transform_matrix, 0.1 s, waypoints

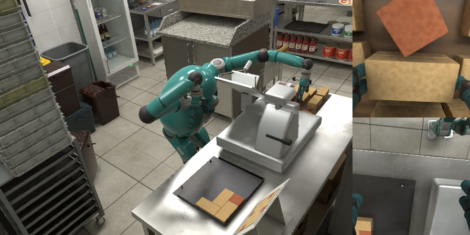R 271 -359 262, 0 0 -100, 0 100 0, 126, tips 0 -75 146, 12 74 147, -12 74 147. L 625 400 54, 0 -1 -100, 15 99 -1, 109, tips 0 63 145, 12 -62 146, -12 -62 147. Base. Camera 1000 -1497 1190, -51 66 -56, 83 54 -12
right matrix: -1.000 0.002 0.000 0.271 0.002 1.000 0.001 -0.359 0.000 0.001 -1.000 0.262; gripper: 0.126; thumb: 0.000 -0.075 0.146; index: 0.012 0.074 0.147; middle: -0.012 0.074 0.147
left matrix: -0.989 0.151 0.000 0.625 0.151 0.989 -0.005 0.400 -0.001 -0.005 -1.000 0.054; gripper: 0.109; thumb: 0.000 0.063 0.145; index: 0.012 -0.062 0.146; middle: -0.012 -0.062 0.147
base: 0.000 0.000 0.000

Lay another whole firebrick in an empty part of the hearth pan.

right matrix: -1.000 0.002 0.000 0.272 0.002 1.000 0.001 -0.358 0.000 0.001 -1.000 0.261
left matrix: -0.986 0.166 -0.003 0.625 0.166 0.986 -0.008 0.401 0.002 -0.009 -1.000 0.054; gripper: 0.090; thumb: 0.000 0.033 0.147; index: 0.012 -0.038 0.148; middle: -0.012 -0.038 0.149
